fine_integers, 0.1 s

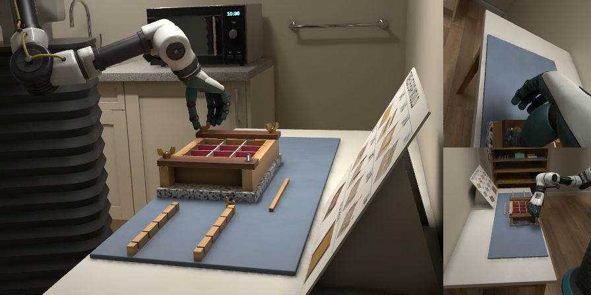R 446 -324 107, 0 0 -100, 73 69 0, 39, tips 10 17 124, 21 71 126, 4 71 126, -12 71 122, -27 73 109. Base. Camera 398 -1718 387, 6 97 -24, 100 -7 -4
44639,-32430,10686,-12400,-28850,47,3854,982,1747,12448,2052,7116,12552,438,7086,12567,-1247,7103,12168,-2737,7315,10892,0,0,0

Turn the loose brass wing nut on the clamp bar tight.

44971,-32206,10656,-12453,-28828,18,2490,1682,2147,12448,2050,7144,12573,440,7085,12566,-1250,7062,12130,-2712,7238,10963,-6,13,3
